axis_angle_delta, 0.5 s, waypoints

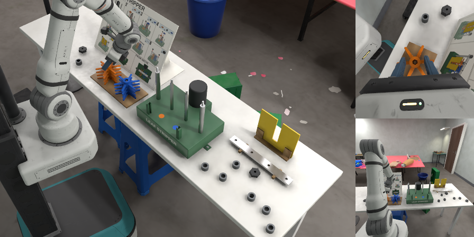R 352 219 89, -38 39 -84, 72 69 -1, 48. Base. Camera -46 -1087 1252, 33 57 -75, 87 -49 1

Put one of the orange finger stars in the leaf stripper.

position: 0.0 0.0 -0.1; rotation: 0.79 -0.60 -0.07 0.4; gripper: 2.0
base: 0.0 0.0 0.0
